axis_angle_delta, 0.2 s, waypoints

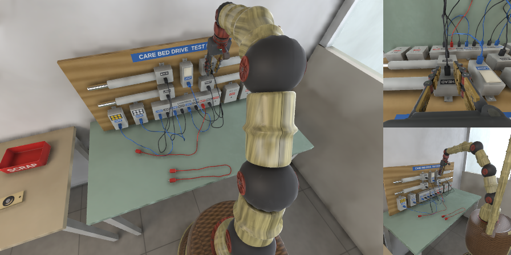R 735 -182 1149, 27 -1 -96, 0 100 -1, 36. Base. Head -19 52. Camera 45 165 1648, 58 -20 -79, -32 -95 0

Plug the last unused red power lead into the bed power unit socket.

position: -2.9 0.0 3.1; rotation: 0.47 0.54 -0.70 0.8
base: 0.0 0.0 0.0
head: -0.1 0.0
